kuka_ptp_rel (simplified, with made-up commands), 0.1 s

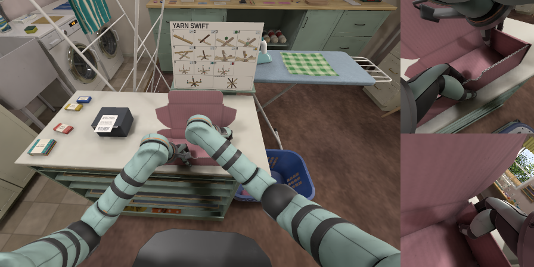R joints 43 -1 -38 80 46 -156 164, 497 -61 21, 12 -7 -99, 49 -86 12, 4, tips 14 30 101, 18 50 104, 4 44 103. L joints 18 18 -27 118 54 -105 86, 401 62 13, -19 -40 -90, -98 -2 21, 0, tips 13 -29 105, 16 -39 103, 4 -40 100. Torso joints 289. Base. Camera 110 4 552, 62 4 -78, 6 -100 -1

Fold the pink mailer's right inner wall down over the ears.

R: GRIP(0.0)
R: SET_index({index_x -0.2, index_y -1.1, index_z -0.5})
R: SET_middle({middle_x 0.7, middle_y -1.3, middle_z -0.9})
